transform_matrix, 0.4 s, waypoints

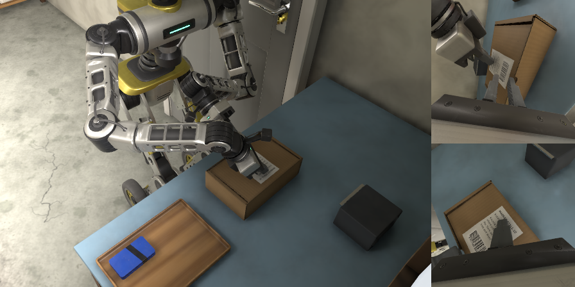R 571 -63 91, 22 58 -79, 94 -35 1, 0. L 465 -62 98, 86 8 -50, -49 -5 -87, 20. Base. Camera 979 -585 889, -51 44 -74, 63 77 2
right matrix: 0.270 0.937 0.222 0.571 0.738 -0.349 0.577 -0.063 0.618 0.008 -0.786 0.091; gripper: 0.000
left matrix: 0.093 -0.495 0.864 0.465 -0.996 -0.047 0.080 -0.062 0.001 -0.868 -0.497 0.098; gripper: 0.020
base: 0.000 0.000 0.000

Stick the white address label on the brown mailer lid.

right matrix: 0.270 0.937 0.220 0.537 0.739 -0.349 0.576 -0.066 0.617 0.007 -0.787 0.096
left matrix: 0.269 -0.482 0.834 0.451 -0.963 -0.135 0.233 -0.012 0.001 -0.865 -0.501 0.116; gripper: 0.036
